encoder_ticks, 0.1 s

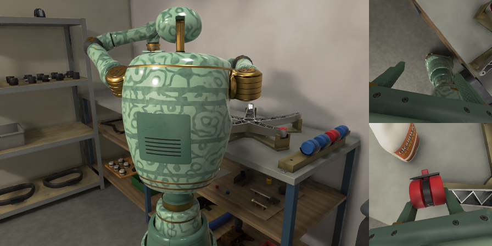R joints 107 -1 -109 56 -112 83 -144, 637 2 129, 30 -1 -95, -4 -100 0, 53. L joints 134 51 -96 113 164 -126 106, 402 225 323, 0 0 -100, -3 -100 0, 110. Torso joints 298. Base. Camera -920 -275 495, 92 24 -29, 25 -97 -2
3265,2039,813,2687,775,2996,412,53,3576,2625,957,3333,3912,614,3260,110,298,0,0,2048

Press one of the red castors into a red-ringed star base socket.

3241,2026,808,2654,774,2980,403,42,3572,2623,957,3326,3909,613,3255,110,298,0,0,2048
